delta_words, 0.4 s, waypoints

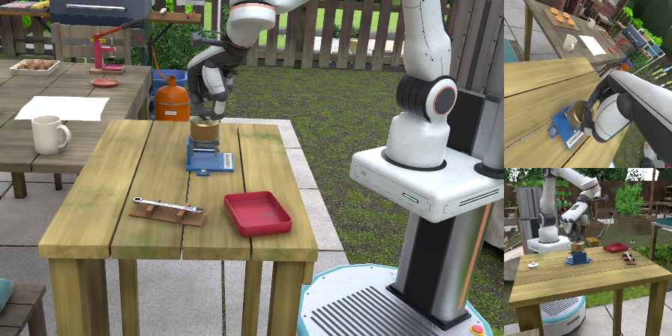R -83 368 1099, 1 100 0, -56 0 83, 0, tips 24 53 154, 26 79 157, 9 62 91, -14 59 81, -31 59 74. Base. Camera 477, 2 40 91, 100 -6 0

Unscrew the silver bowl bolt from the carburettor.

R left 3 up 1 away 1 ccw 38t501505498i501494497m500502498r499502498l500500499 B500500500
